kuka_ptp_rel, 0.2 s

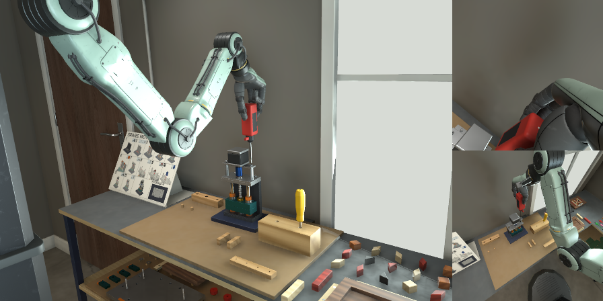R joints -8 34 104 1 -101 -3, 706 107 422, 0 -2 -100, 98 18 0, 36, tips 19 28 148, 30 83 150, 7 83 150, -14 52 68. Torso joints 825. Base. Camera -233 -786 641, 66 71 -26, 72 -69 -6

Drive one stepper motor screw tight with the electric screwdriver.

GRIP(20.7)
